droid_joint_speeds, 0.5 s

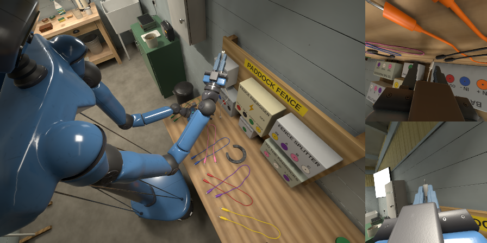R joints -18 19 110 71 -20 -59, 629 42 563, 66 56 50, 65 -76 0, 12. L joints -3 -5 90 36 -38 135, 557 107 58, 71 -40 -57, 49 87 0, 42. Torso joints 803. Base. Camera 279 -476 1024, 12 55 -83, 90 -41 -15

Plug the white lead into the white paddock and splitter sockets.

[0.00, 0.00, 0.00, 0.01, 0.00, 0.00, 1.00, -0.02, 0.08, -0.16, 0.11, 0.16, -0.21, 0.55, 0.000, 0.000, 0.000, 0.000]
